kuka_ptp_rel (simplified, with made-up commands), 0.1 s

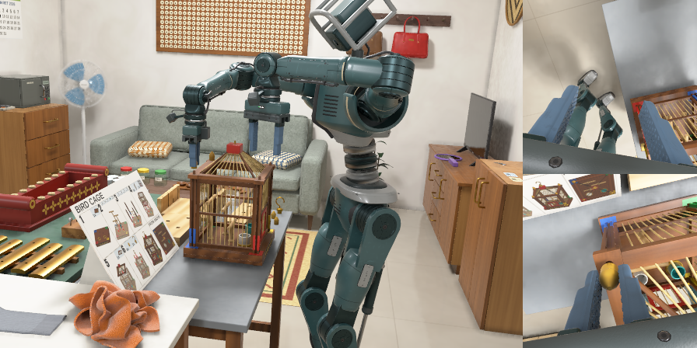R joints 97 5 -105 63 -77 80 -102, 542 -6 320, 0 0 -100, -39 -92 0, 19. L joints 133 67 -124 112 -73 90 -100, 399 330 432, 0 0 -100, 64 -76 0, 64. Torso joints 491. Base. Camera 714 1606 689, -23 -94 -24, -97 22 5

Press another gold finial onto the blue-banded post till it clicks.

R: PTP_REL {A1 -0.18, A2 -0.01, A3 -0.09, A4 -0.01, A5 -0.10, A6 -0.17, A7 0.01}
R: GRIP(0.0)
